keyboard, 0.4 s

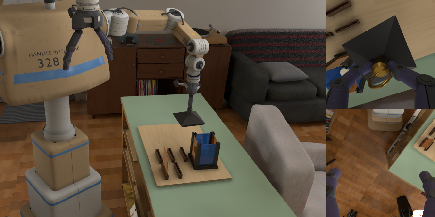R -194 332 926, -1 100 0, 72 1 69, 126, tips 0 -74 146, 0 74 147. L 171 721 1411, 0 100 0, 12 0 99, 19, tips 0 17 145, 0 -18 146. Base. Camera 939, 3 46 89, 100 -6 0

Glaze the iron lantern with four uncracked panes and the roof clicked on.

L> d43 r1 s79 e5 x15
